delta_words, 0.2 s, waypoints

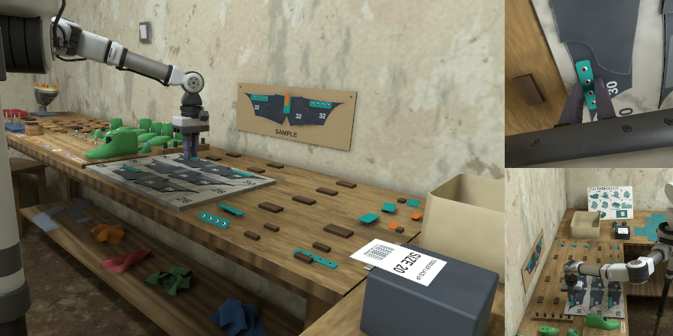R -182 253 1138, 0 100 0, -67 0 -74, 17. Base. Camera 280, 1 24 97, 100 -6 0

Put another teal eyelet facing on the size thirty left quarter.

R right 0 open 15
